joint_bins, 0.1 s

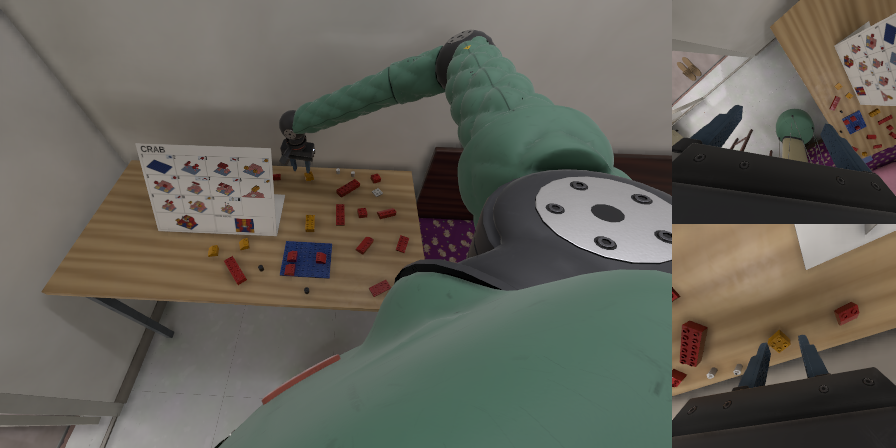R joints 78 53 -110 86 76 -60 -89, 811 -445 802, 7 -9 -99, 77 64 0, 40. L joints 109 57 -95 107 103 -98 50, 733 322 1315, 0 0 -100, 0 -100 0, 110. Torso joints 803. Head -39 54. Camera 121 -47 1552, 44 -37 -82, -63 -78 1

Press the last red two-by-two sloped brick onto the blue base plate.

127 120 130 119 129 129 116 93 128 128 128 128 128 128 128 255 128 128 128
